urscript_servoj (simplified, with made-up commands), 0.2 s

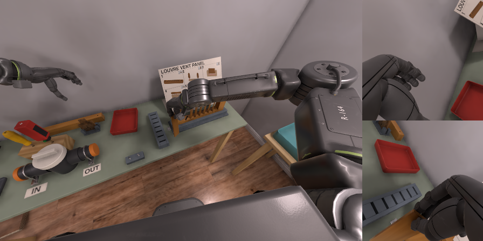R joints 96 42 -103 122 58 -53 54, 469 -41 1020, 2 2 -100, 78 63 3, 0, tips 13 33 104, 21 44 106, 6 45 105, -8 35 48, -18 35 43. L joints 64 68 -43 100 83 -66 2, 563 327 1141, 16 -8 -98, -89 42 -18, 66, tips 12 0 104, 18 -78 106, 3 -79 105, -11 -79 102, -23 -80 90. Torso joints 765. Base. Head -10 52. Camera 128 -12 1428, 60 -11 -79, -18 -98 0
right: servoj([1.6733, 0.7323, -1.7891, 2.1359, 1.0169, -0.9313, 0.9414])
right: rq_move(255)
right: set_thumb([0.013, 0.033, 0.104])
right: set_index([0.021, 0.044, 0.106])
right: set_middle([0.006, 0.045, 0.105])
right: set_ring([-0.008, 0.035, 0.048])
right: set_little([-0.018, 0.035, 0.043])
left: servoj([1.1124, 1.1893, -0.7484, 1.7501, 1.4440, -1.1586, 0.0313])
left: rq_move(47)
left: set_thumb([0.012, 0.000, 0.104])
left: set_index([0.018, -0.078, 0.106])
left: set_middle([0.003, -0.079, 0.105])
left: set_ring([-0.011, -0.079, 0.102])
left: set_little([-0.023, -0.080, 0.090])
set_torso([0.765])
set_base([0.000, 0.000, 0.0000])
set_head([-0.1760, 0.9064])

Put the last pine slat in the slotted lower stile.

right: servoj([1.6986, 0.9112, -1.8415, 2.0575, 1.3328, -0.7149, 0.3632])
right: set_thumb([0.020, 0.073, 0.074])
right: set_index([0.013, 0.021, 0.092])
right: set_middle([0.003, 0.024, 0.091])
right: set_ring([-0.008, 0.035, 0.047])
left: servoj([1.1082, 1.1895, -0.7500, 1.7493, 1.4419, -1.1540, 0.0304])
left: set_thumb([0.012, 0.001, 0.105])
left: set_middle([0.004, -0.079, 0.105])
left: set_ring([-0.010, -0.079, 0.102])
left: set_little([-0.024, -0.080, 0.090])
set_torso([0.767])
set_base([0.000, 0.000, 0.0002])
